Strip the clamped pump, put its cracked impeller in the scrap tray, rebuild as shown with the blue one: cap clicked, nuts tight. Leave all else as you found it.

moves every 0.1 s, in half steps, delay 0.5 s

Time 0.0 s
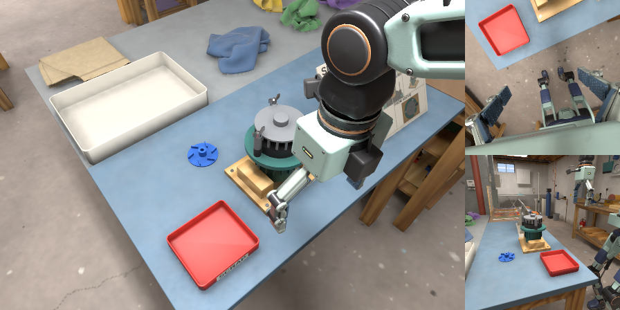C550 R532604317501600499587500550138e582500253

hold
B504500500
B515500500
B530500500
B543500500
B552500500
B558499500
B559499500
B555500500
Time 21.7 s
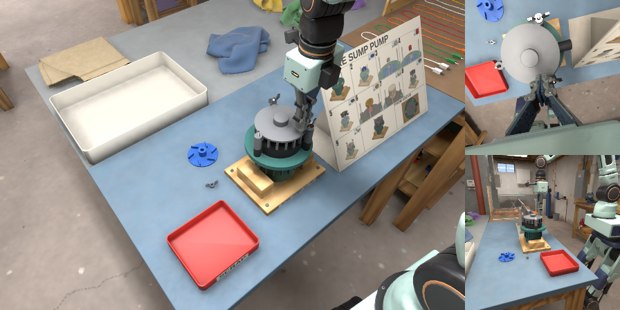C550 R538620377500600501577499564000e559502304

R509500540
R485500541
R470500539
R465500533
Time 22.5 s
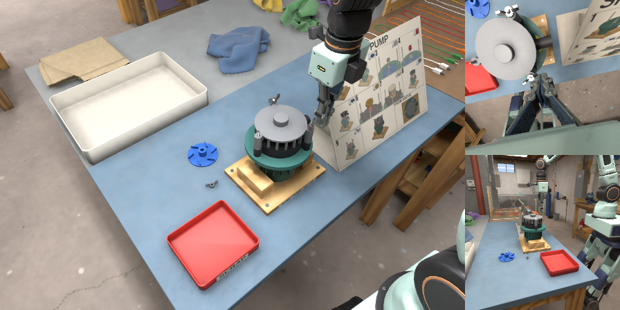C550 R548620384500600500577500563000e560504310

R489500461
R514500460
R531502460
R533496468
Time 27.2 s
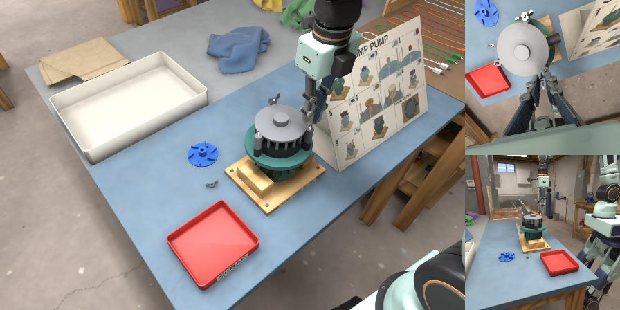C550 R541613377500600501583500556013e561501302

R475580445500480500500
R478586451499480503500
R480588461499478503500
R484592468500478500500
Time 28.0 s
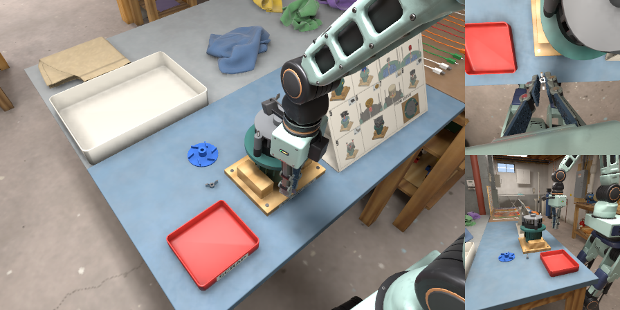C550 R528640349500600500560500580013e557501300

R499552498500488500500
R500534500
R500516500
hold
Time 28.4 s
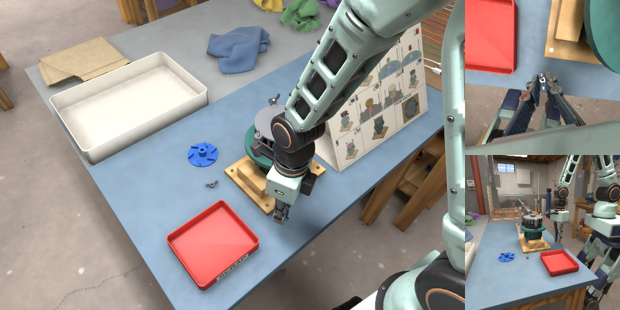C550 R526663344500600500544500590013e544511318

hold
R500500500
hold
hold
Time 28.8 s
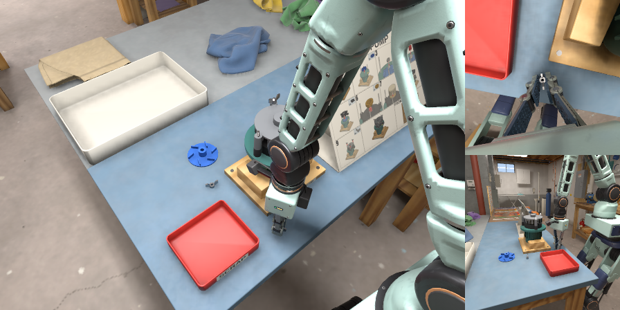C550 R526671344500600500539500592013e539516325

hold
R500500500500500500513
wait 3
R500492500
R500474500
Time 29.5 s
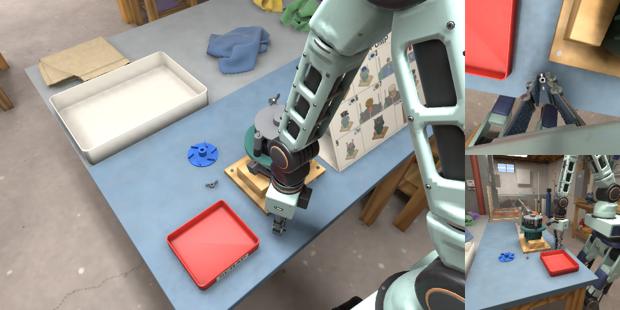C550 R526671344500600500539500592013e539516325

R500450500500502500500
R501424502500506500500
R501404506500510500474
R500396513500512500500
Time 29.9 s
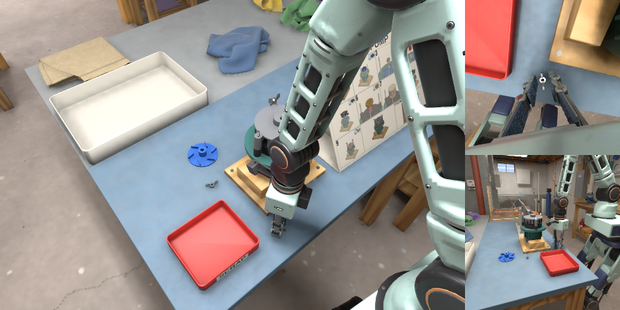C550 R526671344500600500539500592026e540516324

R497398521500512500500
R495400530500514500500
R493404539499514498500
R493406553497514499500
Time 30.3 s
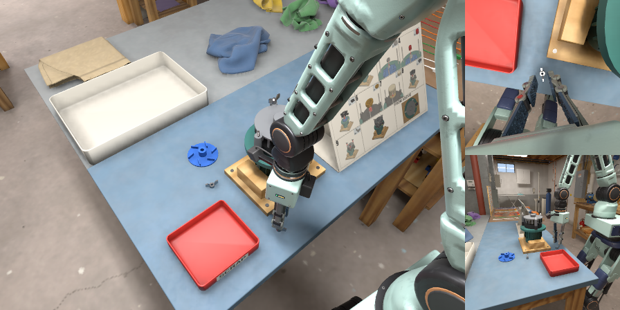C550 R526658344500600500542500591026e546509316

R492416560498514501500
R490420570500514500500
R489430577499512498500
R486440589499512498500
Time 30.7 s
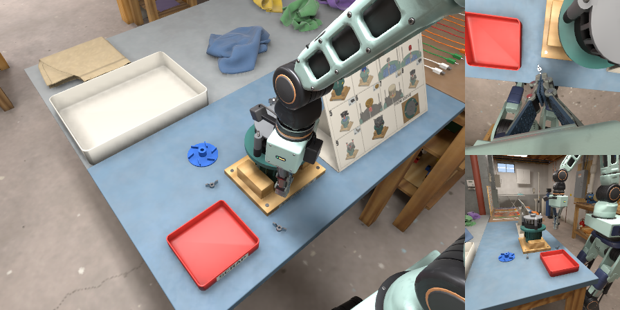C550 R525635349500600501551499586000e557501299

R485450597500514500500
R485462601500514500500
R486476603500514500500
R485496604501514502500
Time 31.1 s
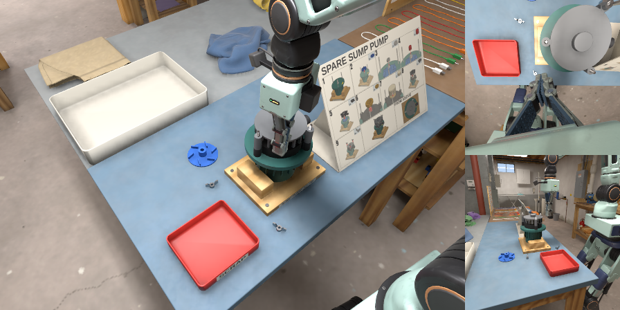C550 R523616363500600500559500581000e560500296

R485512599503514501500
R488530580502514499500
R492540555503512501500
R495540531503510501500
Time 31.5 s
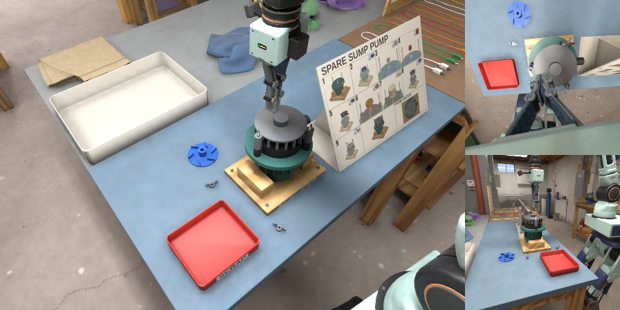C550 R519606386500600499568500573000e553505311

R499530512503508501500
R499516503
R500504500
hold
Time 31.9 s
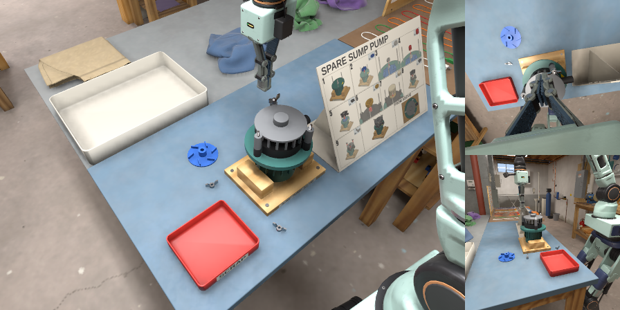C550 R517610403501600499574500567000e548512324

hold
R500520500
R501538497
R509530482
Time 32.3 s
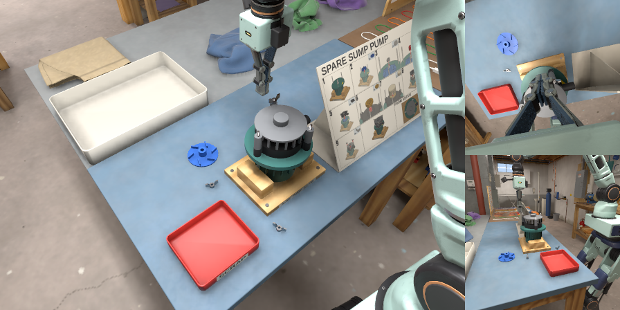C550 R516615405500600500577500564000e546515328

R520508468
R529498463
R538498463
R542498490
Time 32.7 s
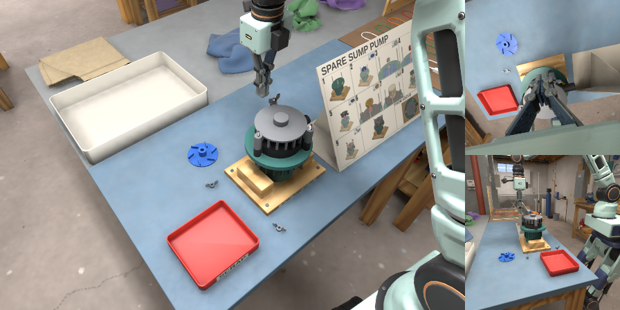C550 R517619405500600500577500564000e546516329

R541500515
R539500530
R537502538
R512500543
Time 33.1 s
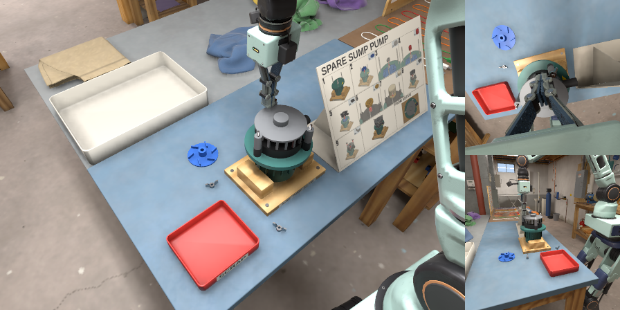C550 R521620399500600501577500564000e548513325

R486500543
R468500538
R462500532
R461500506
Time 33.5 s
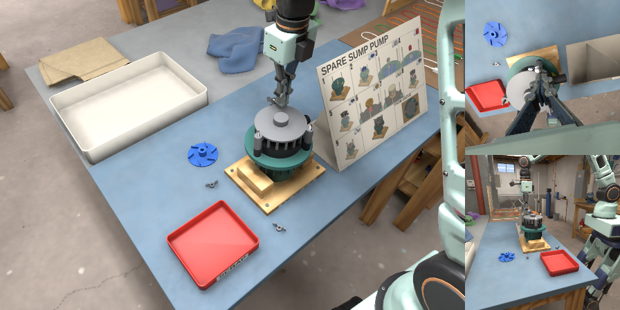C550 R529620402500600500577500564000e552512325

R459500485
R460500469
R463500462
R491500460
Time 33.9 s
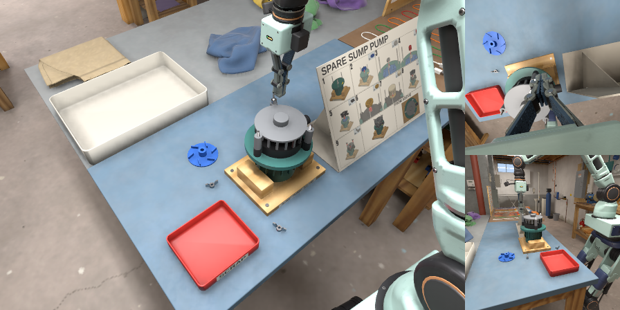C550 R525620411500600500577500564000e549518332

R516500461
R532500462
R538500468
R540500491
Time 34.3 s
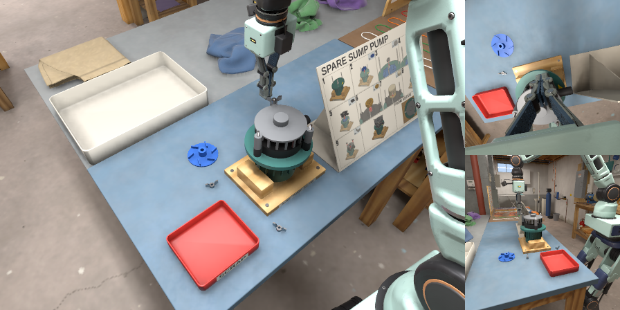C550 R517620406500600500577500564000e546517329

R541500515
R540502531
R537502539
R512500543
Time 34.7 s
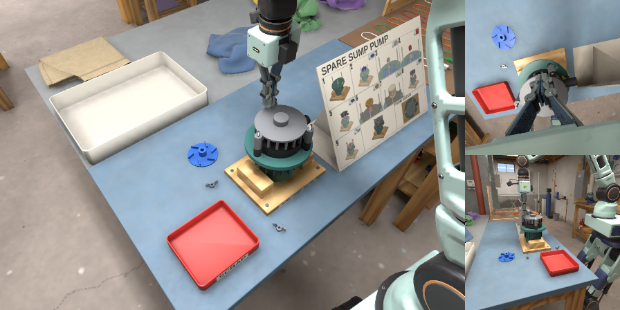C550 R521620399500600501577500564000e548513324

R486500538
R469500537
R462500532
R460502509
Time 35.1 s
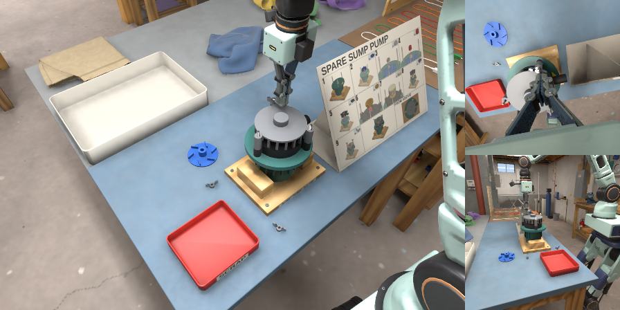C550 R530620403500600500577500564000e552513326

R459500485
R461500470
R465500461
R491500460
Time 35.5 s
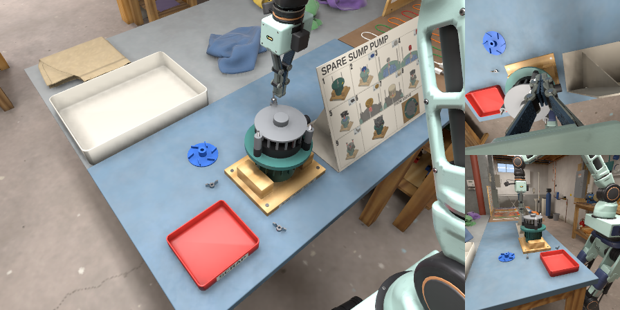C550 R526620410500600500577500564000e550517331

R516500461
R531500463
R536500469
R540500491
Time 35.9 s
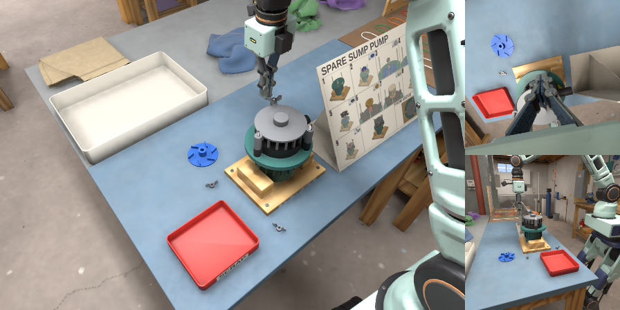C550 R518620407500600500577500564000e547517331

R543502514
R540502531
R537502538
R512500543
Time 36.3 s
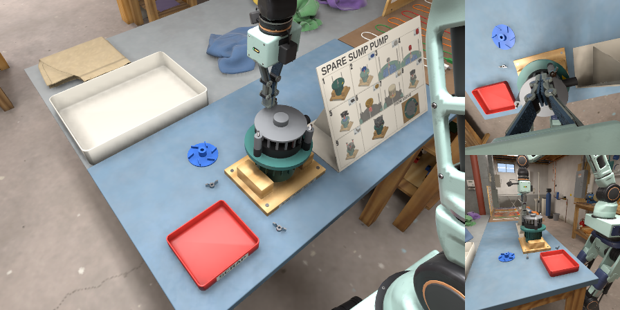C550 R522620398500600501577500564000e550512323

R485500541
R470500539
R462500532
R459500507
